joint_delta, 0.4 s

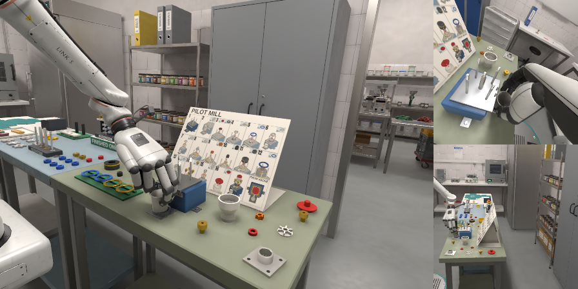R joints 1 -3 139 -68 62 119, 443 -146 60, 17 -3 -98, -14 -99 1, 41, tips 22 34 176, 34 97 178, 9 96 178, -14 60 80, -31 59 72. Torso joints 514. Base. Camera 3 -631 371, 80 55 -25, 57 -82 5

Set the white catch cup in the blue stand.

R501509494499497503485t500507498i500498499m500496499r500500500l501500500 B500500500
